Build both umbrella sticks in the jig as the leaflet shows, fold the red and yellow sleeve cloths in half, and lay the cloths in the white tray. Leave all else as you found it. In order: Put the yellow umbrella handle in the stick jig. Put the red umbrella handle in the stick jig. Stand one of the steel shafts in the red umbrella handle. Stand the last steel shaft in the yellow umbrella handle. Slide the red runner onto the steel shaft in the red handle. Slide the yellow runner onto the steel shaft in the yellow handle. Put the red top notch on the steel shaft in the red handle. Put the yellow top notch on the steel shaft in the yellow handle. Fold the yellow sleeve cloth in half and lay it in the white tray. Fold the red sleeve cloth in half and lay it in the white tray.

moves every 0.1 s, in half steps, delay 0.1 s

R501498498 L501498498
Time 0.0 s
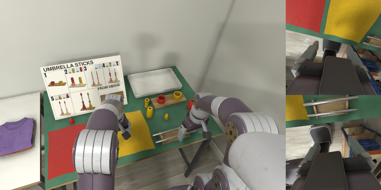C547 R564692360500600500592500540094e567595304 L482692355500600501592500540094e481602294

R499494497 L501494498
R499486497e500488500 L499486497e500488500
R501474498e499474502 L499474497e500474500
R501462498e499462502 L499462497e500462500
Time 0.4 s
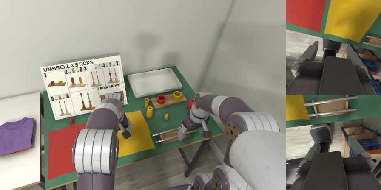C547 R564690360500600500592500540094e567595304 L482690355500600500592500540094e481601294

R499452497e501458498 L501452498e501458498
R499446497e500456494 L501446498e499454496
R501450498e501458498 L499450497e501456498
R501454498e500458500 L499454497e500456500
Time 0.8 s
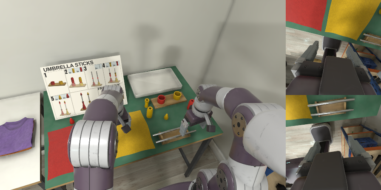C547 R564680360500600500592500540094e567586303 L483680355500600501592500540094e481592293

R499456497e500456500 L501456498e500456500
R499456497e499456502 L501456498e500458500
R501456498e499456502 L499458497e500458500
R501458498e499458502 L499458497e500460500
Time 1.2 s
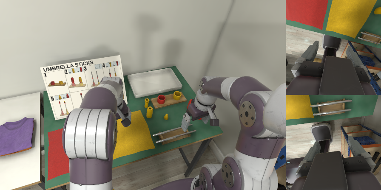C547 R564670360500600500592500540094e567576303 L483670355500600501592500540094e481582293

R499458497e500458500 L500458500e500458500
R499456497e500458500 L500456500e500458500
R500456500e500458500 L499456497e500458500
R500456500e500458500 L499456497e500458500
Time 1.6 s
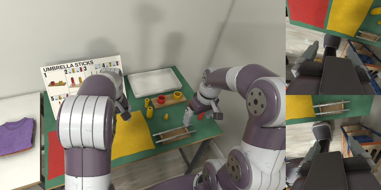C547 R564661360500600500592500540094e567567303 L482661355500600501592500540094e481573293

R499458497e500458500 L501458498e500458500
R499460497e499458502 L501460498e500460500
R501468498e500460506 L499468497e501462504
R501480498e500472506 L499480497e501474504
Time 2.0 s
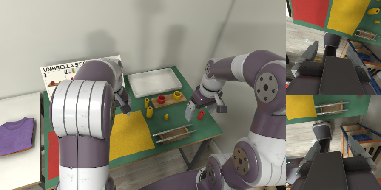C547 R564653360500600500592500540094e567558304 L483653355500600501592500540094e481564293

hold
hold
hold
hold
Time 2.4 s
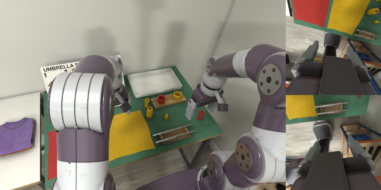C547 R564652360500600500592500540094e567555305 L482651355500600500592500540094e481561294

hold
B502499499
B509493497
B521483493
B532474489
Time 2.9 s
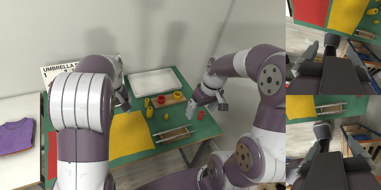C547 R565651361500600500592500539094e567555306 L483651356500600501592500539094e482561296

B540468486
R503504509 B544465485
B544465485
B539469487
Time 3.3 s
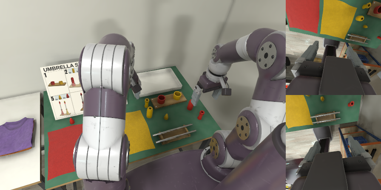C547 R574652381500600500593500536094e575555325 L492651379500600500593500536094e488561318

B531475490
B519484493
B508493497
hold
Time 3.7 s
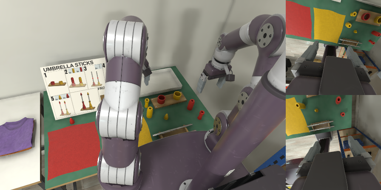C547 R583652397500600499594501533094e581555339 L501652397500600500594500533094e495561335

hold
hold
hold
hold
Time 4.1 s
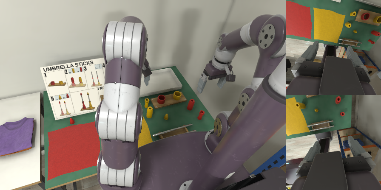C547 R583651395500600500594500533094e581555340 L501651396500600501594500533094e495561336

hold
hold
R501498498 L499500496502500501468
R516504514506504500500 L504516499506506500500
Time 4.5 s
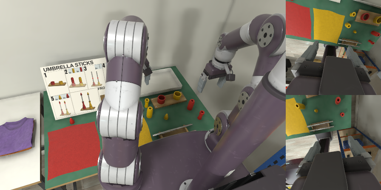C547 R583651396500600500595500533094e581555340 L501651397500600500594500533094e495561336

R533510534515508501500e506498515 L511534506513512498500
R545514549521504501500e511494525 L518550508521516499500e502502501
R553514555525498500500e516500528 L520562509526518498500e507510498
R558516559527490502500e521508532 L523568507528520499500e508516502
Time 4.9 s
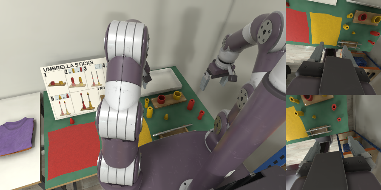C547 R589654403499600508596498530094e583554344 L503658398501600509597497525062e496561336

R562518562528484505500e529514539 L523566507530522499500e510518508
R565520570528484509500e539518549 L522564509532522500500e511518518
R570520574530486512500e526510530 L522566509530520499500e511526525
R569520571529486514500e558532553 L522568509530520499500
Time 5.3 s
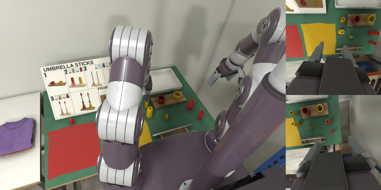C547 R602658417492596527592497538094e589557353 L508673401504595529599493509062e498566339

R563518565525486514500 L524568510532520500500
R548512552519488513500 L525566508532520500500
R532508531514492509500 L523566506531520502500
R514502515509496505500e516510509 L523564506531520502500e519572538
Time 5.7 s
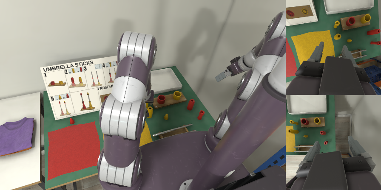C547 R615662431478589541588500547094e601564364 L513688403510587548599493493062e501575347

L521564507531518502500
L520562509529516501500
L517554512525512502500
L514544515516508501500
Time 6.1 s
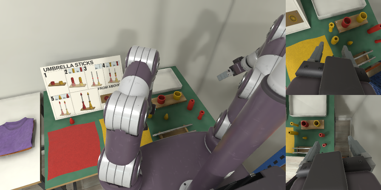C547 R617662433475587544587500549094e603566365 L518702406516575564598498478062e505591356

L509532518
L505516510
hold
L499498497
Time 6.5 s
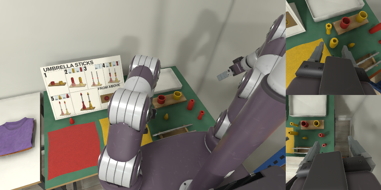C547 R617662433475587544587500549094e603566365 L521710409518571568597500475062e507600360

hold
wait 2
R499496497
R497496495 L499496497
R497496495
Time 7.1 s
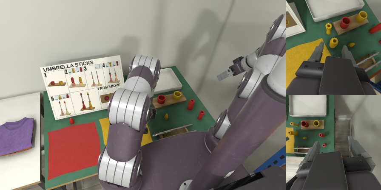C547 R617662433475587544587500549094e603566365 L521710409518571568597500475062e507600360

L499498497
hold
hold
L504514512
L510530527502502501500
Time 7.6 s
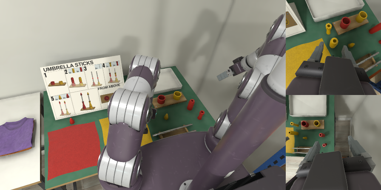C547 R616662433475587544587500549094e603566365 L521710409518571568597500475062e507600360

L511536531
L511534531
L508530526
L506522521
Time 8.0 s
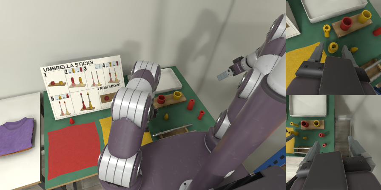C547 R616662433475587544587500549094e603566365 L524718417518571569597500474062e509608364

L503512511
hold
hold
hold
L499498497500500500460
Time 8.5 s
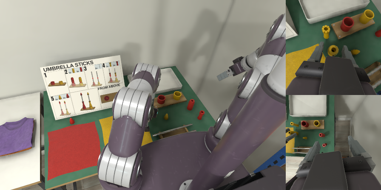C547 R616662433475587544587500549094e603566365 L524720419518570569597500474062e509612366

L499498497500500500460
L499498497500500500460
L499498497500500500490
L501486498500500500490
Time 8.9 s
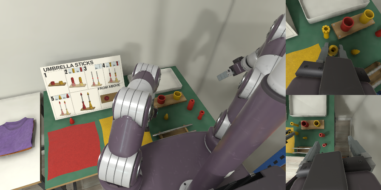C547 R616662433475587544587500549094e603566365 L524720419518570569597500474033e509612366

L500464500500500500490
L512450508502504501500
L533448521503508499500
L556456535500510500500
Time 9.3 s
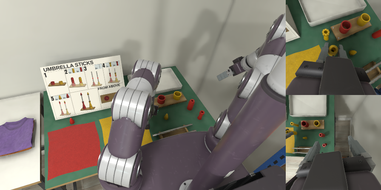C547 R616662433475587544587500549094e603566365 L525714420519570569596501473033e509606364

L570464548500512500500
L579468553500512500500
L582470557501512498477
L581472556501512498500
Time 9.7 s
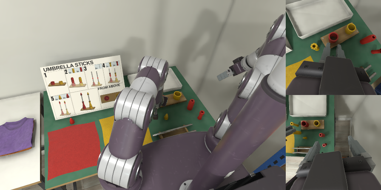C547 R616662433476587544587500549094e603566365 L540706429524570567594501466023e515603363

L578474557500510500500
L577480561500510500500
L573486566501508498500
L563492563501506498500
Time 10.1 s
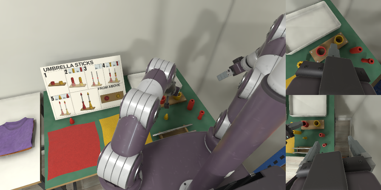C547 R616662433476587544587500549094e603566365 L557701443529571565591501458000e521607365

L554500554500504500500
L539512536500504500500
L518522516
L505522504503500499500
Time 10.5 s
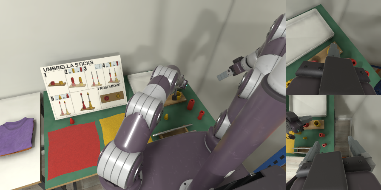C547 R616662433476587544587500549094e603566365 L569702454531571563589500455000e526618369

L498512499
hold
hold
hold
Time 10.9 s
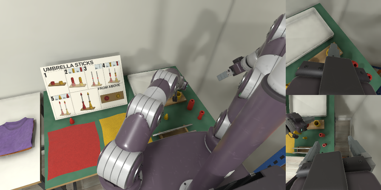C547 R616662433475587544587500549094e603566365 L570705455532571563589500455000e526622369

L482498479500498500540
L461498458500498500540
L442498439500496500540
L433500428500494500535
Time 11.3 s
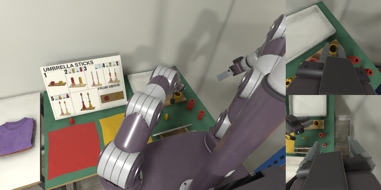C547 R616662433475587544587500549094e603566365 L565705450531570564590500456040e525618368

L429500422500494500500
L425500421500494500500
L425502421499492502500
L427502421499492502500
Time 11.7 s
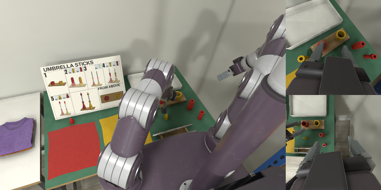C547 R616662433475587544587500549094e603566365 L549705434529570566592500460062e519606364

L425502421498490499500
L427502421498490499500
L431504427500490500500
L440506438499492502500
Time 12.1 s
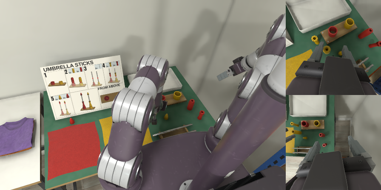C547 R616662433475587544587500549094e603566365 L534706417524570567594500466062e513599360

L460516468499494502500
L482522496500496500500
L496516505
L499504502
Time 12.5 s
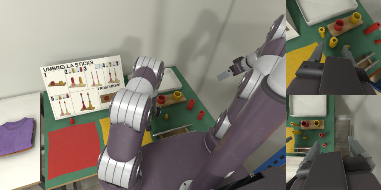C547 R616662433475587544587500549094e603566365 L527709413522570568595500470062e510600360

hold
hold
hold
L504514512
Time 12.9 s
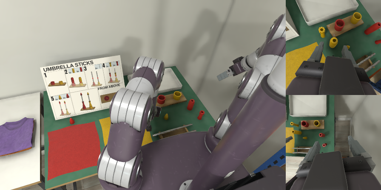C547 R616662433475586544587500549094e603566365 L527709413521570568595500470062e510601360

L510530527
L512534533
L511532531
L508530526
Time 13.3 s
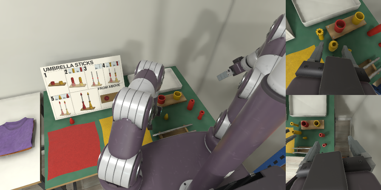C547 R616662433475587544587500549094e603566365 L530716419521570568595500470062e511607363

L507524523500500500500
L504512512
hold
hold
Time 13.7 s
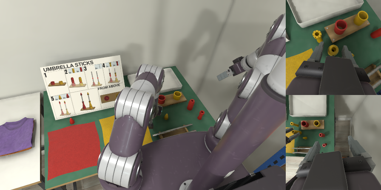C547 R616662433475587544587500549094e603566365 L531720423521571567595500470062e512613366

hold
L498498499500500500460
L498498499500500500460
L499498497500500500460
L499498497500500500468
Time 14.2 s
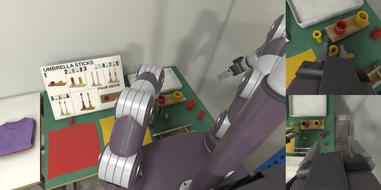C547 R616662433475587544587500549094e603566365 L531720423521571567595500470032e512613366

L499494497
L501474498
L506452502
L525446514500504500500
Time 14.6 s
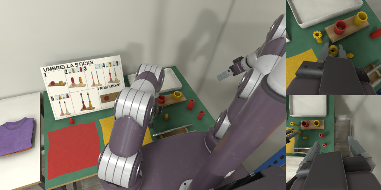C547 R616662433475587544587500549094e603566365 L531718423521571567595500470031e512611365

L548450533500510500500
L568458548500512500500
L579462555500512500500
L584466559503512499500
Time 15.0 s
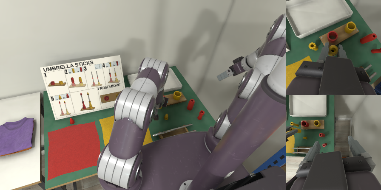C547 R616662433475587544587500549094e603566365 L541708429525571566594500465031e515604363

L581468560503510499500
L577474565501508498500
L574480569500508500500
L563490565500506500500
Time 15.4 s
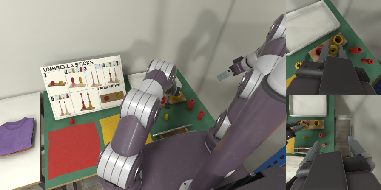C547 R616662433476587544587500549094e603566365 L558702443529571564591500458031e522608365

L550502554501504498500
L529516533503502499500
L511526512
L502518501
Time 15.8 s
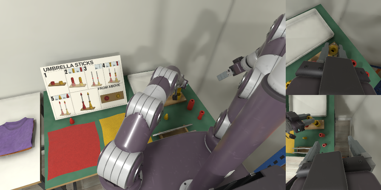C547 R616662433476587544587500549094e603566365 L569703455531571563589500455031e526620369

hold
hold
hold
Re501500503 L497508497e499518496
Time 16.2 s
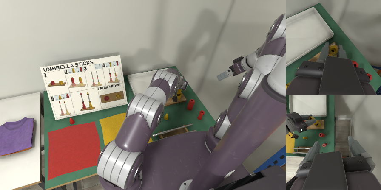C547 R616662433475587544587500549094e603566365 L570705455532571563589500455031e526622369

Re501498503 L497520495e499528496
Re501498503 L498526493e501530498
L499526496
L499530497
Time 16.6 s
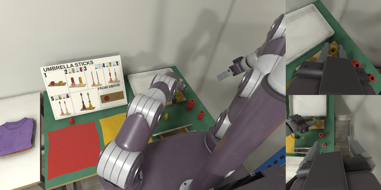C547 R616662433475587544587500549094e603565365 L570710455532571563589500455031e526627369

L499536497
L499530497
L499520497
L497508497
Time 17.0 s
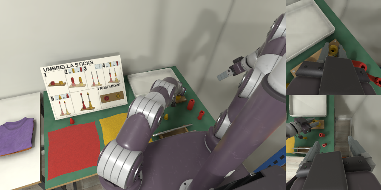C547 R616662433475587544587500549094e603565365 L570717455532571563589500455031e526634369

hold
hold
hold
L497508497500500500531
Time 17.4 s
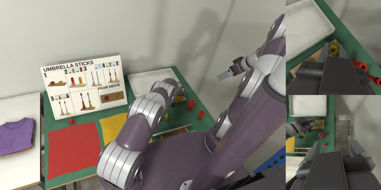C547 R616662433475586544587500549094e603566365 L570717455532570564589500455031e526635369

hold
hold
hold
L497490495
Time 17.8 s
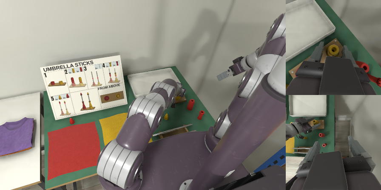C547 R616662433475587544587500549094e603566365 L570718455532571563589500455062e526636368

L492470485
Re501504503 L489450471e498428493
Re502504501 L494448454500502500500e502418488
Re502504501 L509456442499506502500e509426480
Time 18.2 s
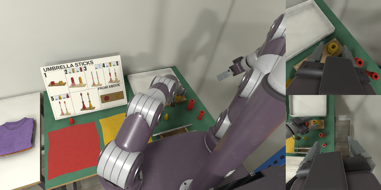C547 R616662433475587544587500549094e603566365 L568711451532570564589500455062e525628368

L531476426499512502500
L551496416500516500500
L556508419500516500500
L552512431497514501500
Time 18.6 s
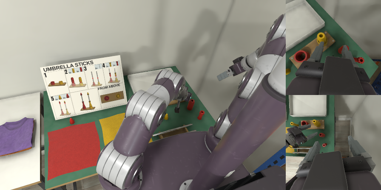C547 R616662433475587544587500549094e603566365 L576708435537570561585500447062e528616362

L540518463497510501500
L528520492500506500500
L514514502
hold
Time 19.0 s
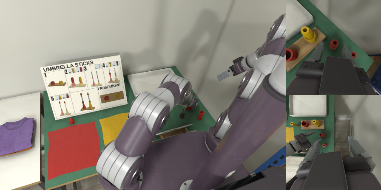C547 R616662433475587544587500549094e603566365 L584712429540571558582501442062e533618359

hold
hold
hold
L507510504
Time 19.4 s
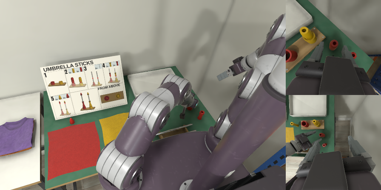C547 R616662433475587544587500549094e603566365 L584712429541571558582500442062e533619359

L513522511
L516526516
L513522517
L512518514
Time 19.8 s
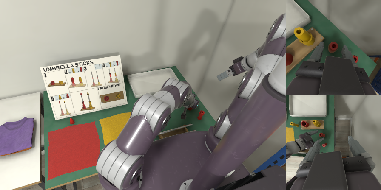C547 R616662433475587544587500549094e603566365 L587717432541571558582500442062e535624361

L509516511
L504508506501500498500
hold
hold
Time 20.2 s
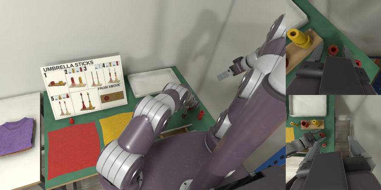C547 R616662433475587544587500549094e603566365 L589720435541571558581500442062e535630362

hold
L499498497500500500460
L499498497500500500460
L499498497500500500460
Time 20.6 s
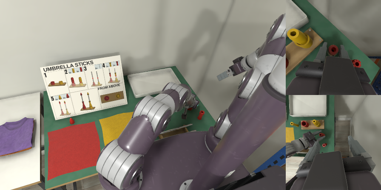C547 R616662433475587544587500549094e603566365 L589720435541571558582500442033e535630362

hold
L499494497
L498474499
L494454500
L473450506500496500500
